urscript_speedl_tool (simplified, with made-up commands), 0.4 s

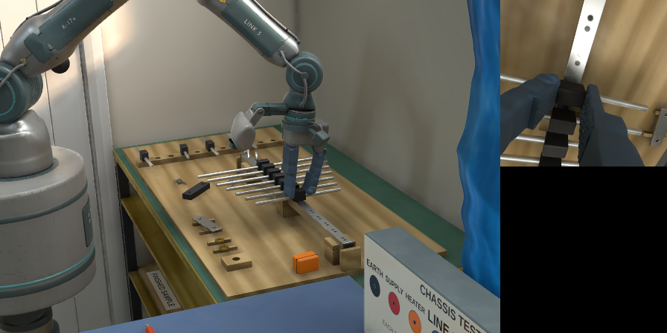R 59 622 1609, -12 99 -5, -93 -13 -33, 26. Base. Camera 707, -2 33 94, 100 5 0

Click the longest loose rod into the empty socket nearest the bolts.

speedl(in_tool([0.000, 0.003, -0.009, 0.00, 0.00, 0.00]), a=5)
rq_move(205)
set_base([0.000, 0.000, 0.000])
